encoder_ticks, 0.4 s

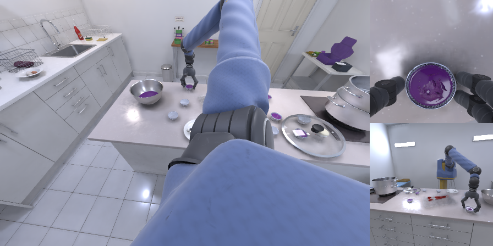R joints -33 115 -15 74 -45 32 92, 531 -994 37, -1 -1 -100, 100 -1 -1, 73, tips 0 -50 177, 15 45 178, -15 45 178. Torso joints 750. Base. Head -62 48. Camera 91 -80 663, 31 -59 -75, -88 -47 0
1671,3351,1877,2886,1537,2407,3097,73,0,-50,177,15,45,178,-15,45,178,750,0,0,2048,1342,2595

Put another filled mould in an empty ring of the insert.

1672,3351,1876,2887,1536,2407,3097,53,0,-43,176,15,39,178,-15,39,178,750,0,0,2048,1343,2595
